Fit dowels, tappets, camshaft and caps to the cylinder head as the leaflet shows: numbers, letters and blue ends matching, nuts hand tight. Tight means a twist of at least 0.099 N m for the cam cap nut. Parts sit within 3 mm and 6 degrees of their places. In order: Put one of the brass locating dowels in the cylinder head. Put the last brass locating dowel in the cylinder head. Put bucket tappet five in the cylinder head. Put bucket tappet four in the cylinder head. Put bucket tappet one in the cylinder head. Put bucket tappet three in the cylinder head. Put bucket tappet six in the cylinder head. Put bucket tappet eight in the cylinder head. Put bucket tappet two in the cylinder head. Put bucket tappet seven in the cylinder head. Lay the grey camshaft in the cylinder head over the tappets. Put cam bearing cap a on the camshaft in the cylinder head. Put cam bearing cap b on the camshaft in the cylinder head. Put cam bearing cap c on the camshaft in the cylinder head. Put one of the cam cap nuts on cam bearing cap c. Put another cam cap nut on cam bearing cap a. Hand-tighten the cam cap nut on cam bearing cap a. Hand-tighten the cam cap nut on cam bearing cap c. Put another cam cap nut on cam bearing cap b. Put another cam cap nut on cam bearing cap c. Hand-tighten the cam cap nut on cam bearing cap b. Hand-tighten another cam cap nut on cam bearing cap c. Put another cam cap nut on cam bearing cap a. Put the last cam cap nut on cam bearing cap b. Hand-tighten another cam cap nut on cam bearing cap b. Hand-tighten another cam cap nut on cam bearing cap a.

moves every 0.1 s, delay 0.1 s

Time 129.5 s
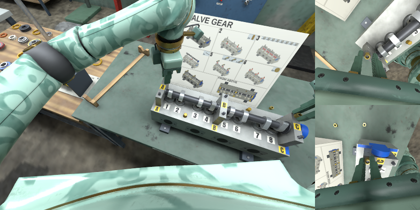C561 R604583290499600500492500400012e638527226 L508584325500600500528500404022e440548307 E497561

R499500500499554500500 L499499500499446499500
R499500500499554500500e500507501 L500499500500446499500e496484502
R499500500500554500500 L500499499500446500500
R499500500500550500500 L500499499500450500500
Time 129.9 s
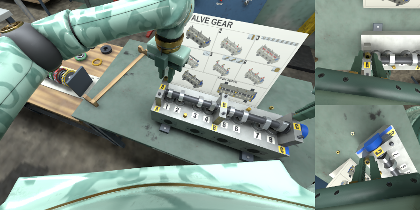C561 R604583290499600500422499437012e638529226 L507584325500600500589500453022e438539308 E497561

R499499500500532500500 L500499500500469500500
L500500500500489500500
hold
hold
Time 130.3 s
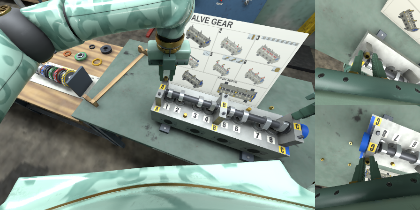C561 R604583290499600500402499481012e638530226 L507584325500600500600500500022e437534308 E497561

L499499500500478500500
R499499500500500500510 L499499500500455499500
L500499500500447499500
R500500500500496500500 L500499499499446500500
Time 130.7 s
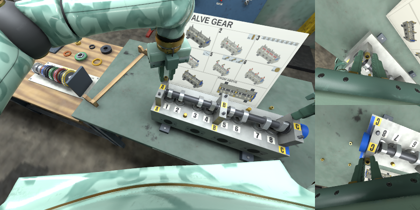C561 R603583290499600500402499481023e638530227 L507584325500600500595500532022e437531308 E497561

R501500500501477501500 L500499499499446500500
R500499500501457501500 L500499500500446500500
R499499499500448500500e500498501 L500499500500446500500
R500500499500446500500 L500499500500446499500
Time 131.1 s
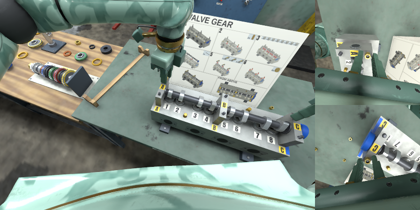C561 R604583291499600500413499450022e638528226 L507584325500600500543500590022e438522308 E497561

R500500500501446500500 L500499499500446499500
R500499500501446500500 L500499499500447500500
R500499499501446500500e499498501 L500499499499446500500
R500500499501446500500 L500500500499446499500
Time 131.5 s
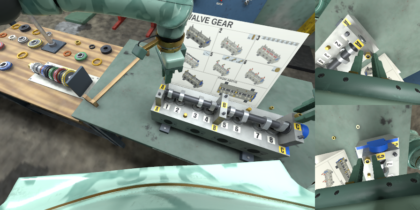C561 R604583291499600500476500403022e638527226 L507584325500600500465500594022e439513306 E497561

R500500500501446500500 L500500500500446499500
R500499500500446500500 L500499499500446500500
R500499500500446500500e500499502 L500499499500447500500
R500500499501446500500 L500499500500447500500
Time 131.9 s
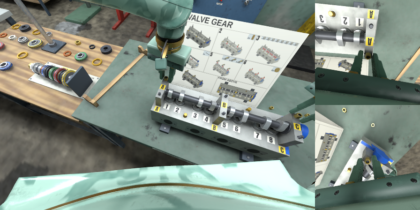C561 R604583291499600500553501415022e638525226 L507584325500600500408500539022e443505304 E497561

R500500499501446500500 L500499500500446499500e507487494
R499499499501446500500 L500499499500450499500
R499499500500446500500 L499500499500468500500e503496498
R500499500500446500500 L500500499500488500478
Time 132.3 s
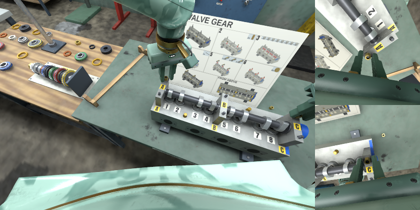C561 R604583290499600500598501479022e638524226 L507584325500600500407500463022e447498301 E497561

R500500500501446500500
R500500499501446500500e499497499 L500500500500505500500
R500499500500446500500 L501500500500523500500
R500500500500446500500 L500500500500543500500
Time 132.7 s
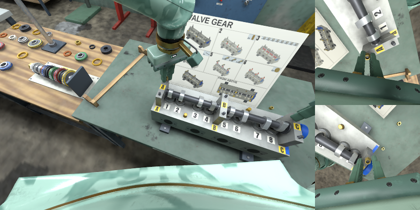C561 R604583290499600500583500556022e638522226 L507584325500600500411500455012e447499301 E497561

R500500500500446501500 L500500500500553500500
R500499499500446501500e499496500 L501500500500555500500
R500499500501446500500 L501500500500555500500
R500500500501446500500e500499499 L501500500500555500500
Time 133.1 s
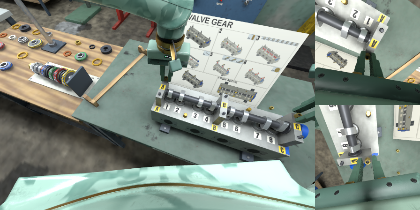C561 R604583291499600500517500599022e637520227 L507584325499600500403499523012e442507304 E497561

R501500499500446500500 L502500500500555499500
R501500499500449500500 L502500500500555499500
R500500500500468500500 L502500500500555500500
R500501500500488500478 L502500500500555500500
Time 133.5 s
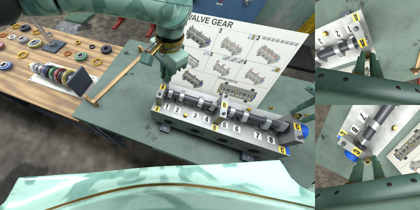C561 R604583290499600500442499581022e637518226 L507584325499600500449500586012e439516307 E497561

L502500500500555499500
R500500499500504500500 L502500499500555499500
R500500499500523500500 L502500499500555499500
R500500499500543500500 L502500499500555499500
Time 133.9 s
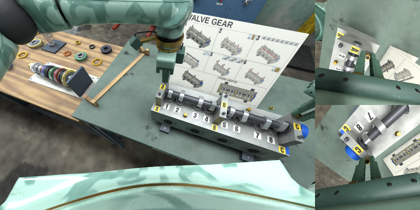C561 R604583290499600500435499576012e637518227 L507584325499600500527500596012e437524308 E497561

R500500499500553500500e501507500 L502500498500555500500
R500500500500554500500 L502500498500555500500
R500500500500554500500 L501500498500555500500
R500500500500554500500 L501500498500555499500
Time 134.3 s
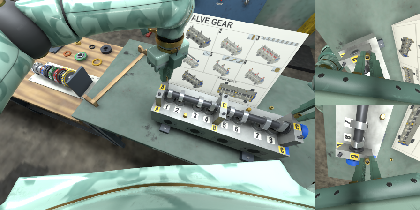C561 R604583290499600500500500600012e637520226 L507585326499600500588501547012e437533308 E497561

R500500499500554500500e500507501 L501500497499555500500
R500500499500554500500 L500500497499555500500
R500500499500554500500 L500500497500555500500
R500500499500554500500 L500500498500556500500
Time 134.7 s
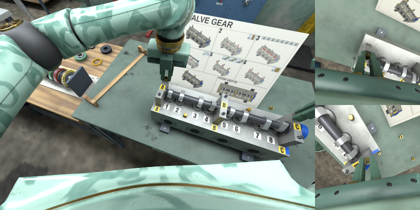C561 R603583290499600500572501569012e637522226 L507585325500600500595501470012e438540308 E497561

R500500500499554500500 L499500498499555500500
R500500500499554500500e501507502 L499500498499555500500
R500500500500554499500 L499500498500555500500
R500499499500555499500 L498500498500551500500e503511498
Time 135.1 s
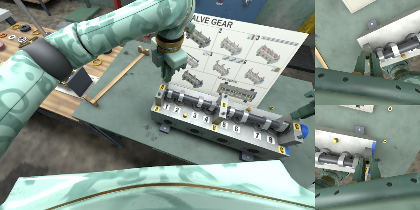C561 R603583290499600500600501496012e637523226 L508585325500600500544500410012e440548307 E497561

R500499499500554500500 L498500499500533500500
R500499500500554500500 L498500499500513500510
R500499500499554500500e501506501
R500499500499554499500 L498499499500497501500
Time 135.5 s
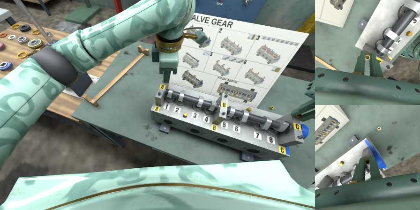C561 R604583290499600501566501425012e638525226 L508584325501600500496500400022e441551306 E497561

R499499500499554500500 L500499500500478501500
R499499500500554500500 L500500500500457500500
R499499500500554500500e500506500 L500500500500447499500
R500499500499554500500 L500499500500446499500
